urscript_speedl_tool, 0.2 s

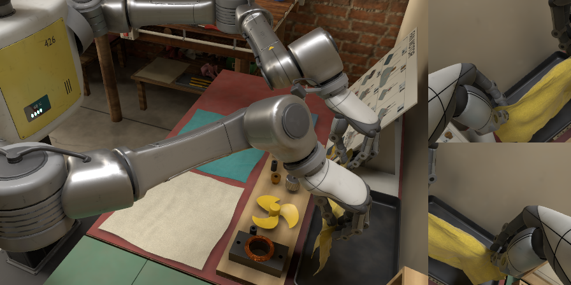R 214 522 428, 6 100 3, 93 -4 -36, 0, tips 18 46 132, 25 61 135, 6 61 135, -11 56 131. L 280 521 590, 1 100 -6, -86 4 51, 0, tips 18 -46 132, 25 -61 135, 7 -63 134, -11 -58 131. Base. Camera 677, 0 63 78, 100 -1 0

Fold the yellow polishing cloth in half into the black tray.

speedl(in_tool([0.002, -0.042, 0.005, 0.00, 0.00, 0.00]), a=5) # right
rq_move(255) # right
set_thumb([0.000, 0.000, 0.000]) # right
set_index([0.000, 0.000, 0.000]) # right
set_middle([0.000, 0.000, 0.000]) # right
set_ring([0.000, 0.000, 0.000]) # right
speedl(in_tool([0.003, 0.041, 0.001, 0.00, 0.00, 0.00]), a=5) # left
rq_move(255) # left
set_thumb([0.000, 0.000, 0.000]) # left
set_index([0.000, 0.000, 0.000]) # left
set_middle([0.000, 0.000, 0.000]) # left
set_ring([0.000, 0.000, 0.000]) # left
set_base([0.000, 0.000, 0.00])
